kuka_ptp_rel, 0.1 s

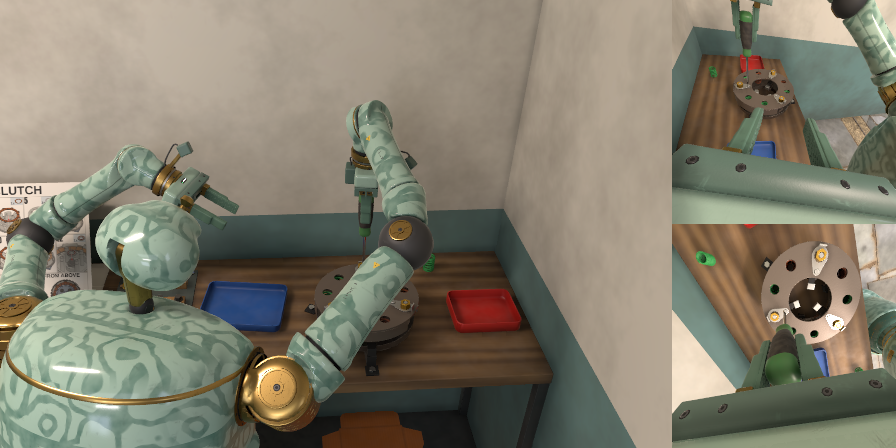R joints 141 31 -102 63 -119 136 61, 610 -254 268, 2 -1 -100, -98 -18 -1, 29. L joints 100 39 -52 110 -84 71 142, 488 12 286, 1 -91 -42, -100 0 -1, 52. Torso joints 172. Base. Camera -514 -491 991, 81 22 -55, 27 -96 2

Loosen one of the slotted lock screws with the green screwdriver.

R: PTP_REL {A1 0.08, A2 0.32, A3 0.13, A4 0.67, A5 0.01, A6 0.03, A7 0.37}
R: GRIP(18.9)
